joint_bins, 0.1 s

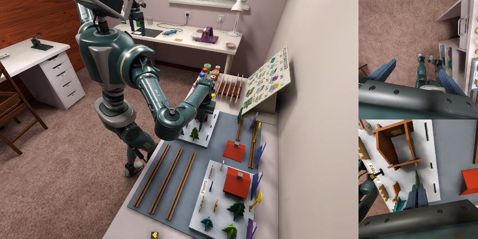R joints 102 114 -113 134 -103 85 -4, 227 -429 960, 0 -1 -100, 43 -90 1, 3. L joints -19 129 42 120 130 -85 49, 337 246 1200, 0 0 -100, 0 -100 0, 110. Torso joints 455. Base. Camera -295 -812 1601, 49 51 -71, 73 -69 0

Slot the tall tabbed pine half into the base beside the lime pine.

128 128 128 128 128 128 128 1 128 128 128 128 128 128 128 255 128 128 128 128
